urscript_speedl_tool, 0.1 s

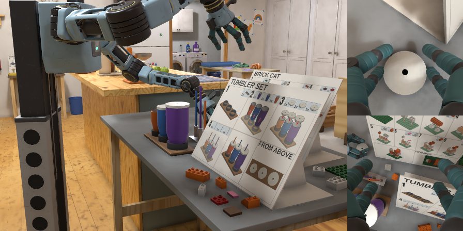R 192 9 1158, 47 80 38, 62 0 -78, 84, tips 19 -50 131, 19 51 131, -19 50 131, -19 -50 131. L 197 355 1459, 58 77 -29, -44 -1 -90, 37, tips 18 30 131, 19 -23 129, -19 -38 131, -19 38 131. Base. Camera 386, 0 21 98, 100 1 0

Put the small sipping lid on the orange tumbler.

speedl(in_tool([0.000, 0.000, 0.000, 0.00, 0.00, 0.00]), a=5) # right
rq_move(62) # right
set_thumb([0.000, 0.000, 0.000]) # right
set_index([0.000, 0.000, 0.000]) # right
set_middle([0.000, 0.000, 0.000]) # right
set_ring([0.000, 0.000, 0.000]) # right
speedl(in_tool([0.076, 0.019, -0.135, -0.22, 0.00, 0.27]), a=5) # left
rq_move(129) # left
set_thumb([0.000, 0.000, 0.000]) # left
set_index([0.000, 0.000, 0.000]) # left
set_middle([0.000, 0.000, 0.000]) # left
set_ring([0.000, -0.010, 0.001]) # left
set_base([0.000, 0.000, 0.00])
